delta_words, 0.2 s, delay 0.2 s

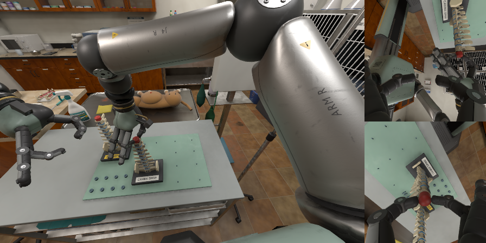R -173 361 296, -1 100 -5, -41 -5 -91, 21, tips 0 -21 129, 23 95 135, 0 18 130, -23 96 135. L -294 267 201, 74 64 -21, 27 0 96, 34, tips 0 27 129, 23 -103 129, 0 -25 131, -23 -100 131. Base. Camera 636, 0 67 74, 100 0 0

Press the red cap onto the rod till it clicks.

R up 3 tipaway 0 close 5t500503499i500495503m500498499r500496503 L right 0 open 1t500500500i500500500m500500500r500497497 B500500500
